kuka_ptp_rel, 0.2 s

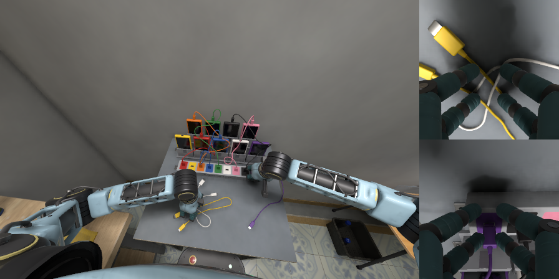R joints 57 51 -83 119 43 -76 -19, 451 -157 56, 36 1 -93, -1 100 1, 14, tips 19 -15 131, 19 15 131, -19 14 131, -19 -13 131. L joints 29 39 -68 127 42 -98 -117, 291 98 20, 0 0 -100, 98 -20 0, 19, tips 19 18 131, 19 -18 131, -19 -18 131, -19 18 131. Torso joints 744. Base. Camera 130 10 622, 66 8 -75, 13 -99 0

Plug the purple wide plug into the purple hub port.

R: PTP_REL {A1 0.93, A2 0.09, A3 -1.45, A4 -0.14, A5 0.04, A6 0.75, A7 0.59}
R: GRIP(14.3)
L: GRIP(19.4)
